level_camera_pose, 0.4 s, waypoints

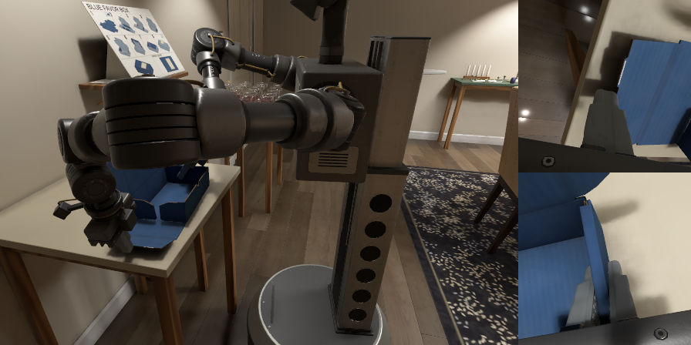R -259 443 921, -56 83 8, 14 0 99, 9. L -300 447 548, 3 97 26, 12 -26 96, 0. Base. Camera 1242, 0 43 90, 100 -1 0
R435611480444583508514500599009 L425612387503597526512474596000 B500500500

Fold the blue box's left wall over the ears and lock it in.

R435612480445583508514500599001 L426608397507587548511451587000
